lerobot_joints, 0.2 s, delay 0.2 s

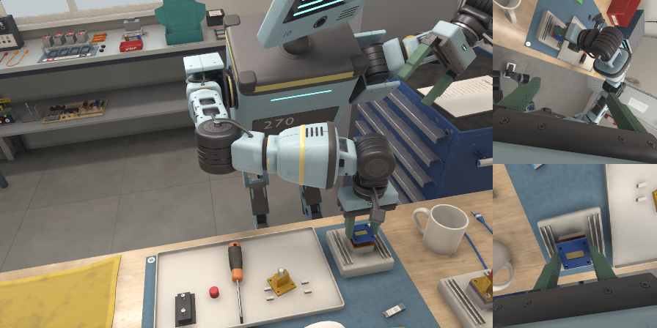R joints 123 5 -93 77 -83 89 -106, 519 29 88, 0 0 -100, -4 -100 0, 48. L joints 164 62 -100 113 -40 69 -112, 403 173 363, 16 -69 -71, 17 -69 70, 110. Torso joints 410. Base. Camera 1041 -293 740, -78 11 -61, 20 98 -7
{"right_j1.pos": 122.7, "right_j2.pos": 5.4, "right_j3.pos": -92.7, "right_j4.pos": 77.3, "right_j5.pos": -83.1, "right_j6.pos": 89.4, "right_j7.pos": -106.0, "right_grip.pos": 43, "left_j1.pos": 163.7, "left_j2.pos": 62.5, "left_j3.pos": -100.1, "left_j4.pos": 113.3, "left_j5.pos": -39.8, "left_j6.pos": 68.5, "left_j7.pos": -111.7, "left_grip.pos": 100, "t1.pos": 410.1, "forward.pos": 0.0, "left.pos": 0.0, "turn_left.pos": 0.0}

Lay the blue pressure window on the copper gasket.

{"right_j1.pos": 122.4, "right_j2.pos": 5.4, "right_j3.pos": -94.0, "right_j4.pos": 77.7, "right_j5.pos": -83.1, "right_j6.pos": 88.0, "right_j7.pos": -105.8, "right_grip.pos": 38, "left_j1.pos": 163.7, "left_j2.pos": 62.5, "left_j3.pos": -100.1, "left_j4.pos": 113.4, "left_j5.pos": -39.8, "left_j6.pos": 68.5, "left_j7.pos": -111.7, "left_grip.pos": 100, "t1.pos": 410.3, "forward.pos": 0.0, "left.pos": 0.0, "turn_left.pos": 0.0}
